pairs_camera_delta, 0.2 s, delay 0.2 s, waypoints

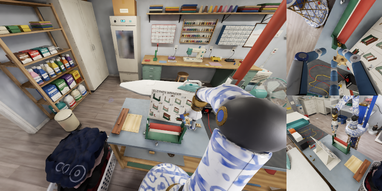R 304 186 641, 1 77 64, 15 -63 76, 35, tips 0 -33 147, 19 10 152, -20 10 152. Base. Camera 1625, 0 -78 -63

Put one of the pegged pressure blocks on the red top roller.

position x=-6 y=+13 z=+11 rotation rx=-0.2 ry=-0.1 rz=+0.6 grip=-14 thumb thumb_x=+0 thumb_y=+1 thumb_z=-1 index index_x=-8 index_y=+0 index_z=-3 middle middle_x=+8 middle_y=-1 middle_z=-2 | base forward=+0 left=+0 turn_left=+0.0
